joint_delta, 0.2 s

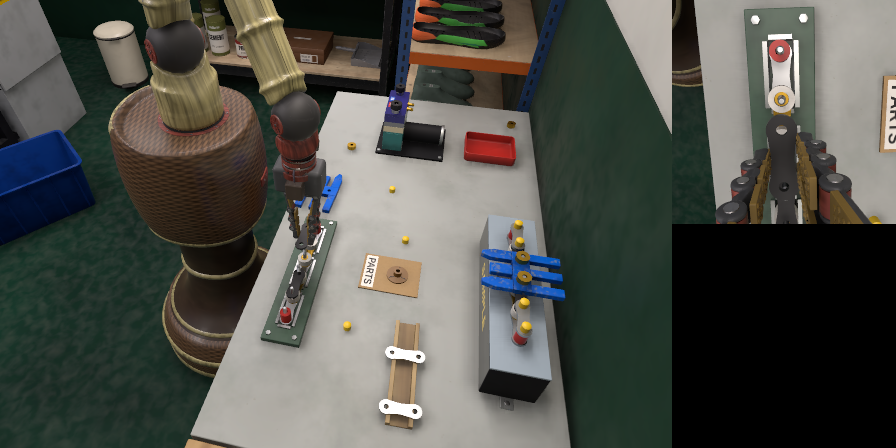R joints 42 5 38 101 0 35 52, 390 -319 917, 0 0 -100, 100 -6 0, 21. Torso joints 222. Base. Camera 562 -970 1623, -11 69 -72, 99 16 0

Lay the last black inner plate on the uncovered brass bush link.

R497498502503500496503479 B500500500
